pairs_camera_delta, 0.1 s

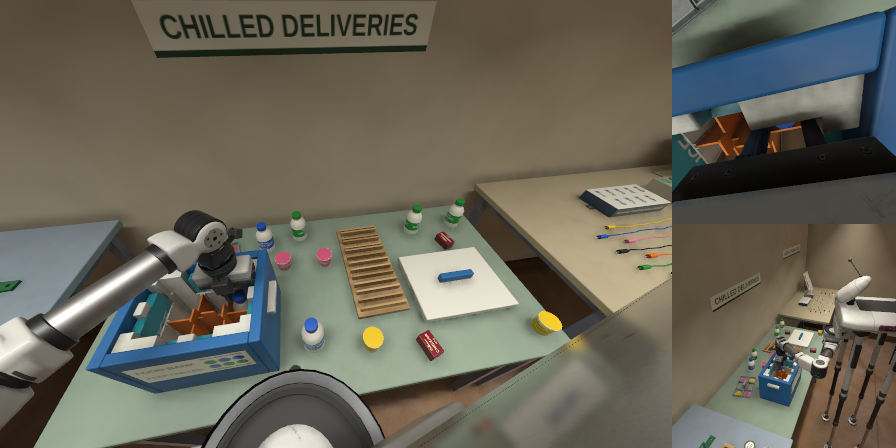R -242 175 558, 0 72 69, 99 -11 12, 38. Base. Camera 659, 0 -72 -70

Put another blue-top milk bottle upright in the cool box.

position x=+0 y=-7 z=-7 grip=+7 | base forward=+0 left=+0 turn_left=+0.0
